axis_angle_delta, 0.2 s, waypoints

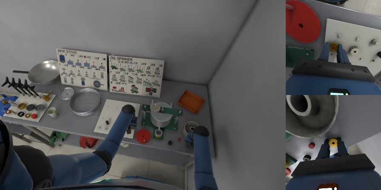R 421 -242 14, 0 0 -100, -38 -92 0, 27. L 475 164 26, -1 1 -100, 0 100 1, 27. Base. Camera 102 13 951, 58 10 -81, 17 -98 0

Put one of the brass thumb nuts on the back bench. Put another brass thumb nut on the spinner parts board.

right position: -0.1 0.0 -0.1; gripper: 3.9
left position: 0.0 0.0 0.1; rotation: 0.10 -0.23 0.97 0.3; gripper: 5.4
base: 0.0 0.0 0.0
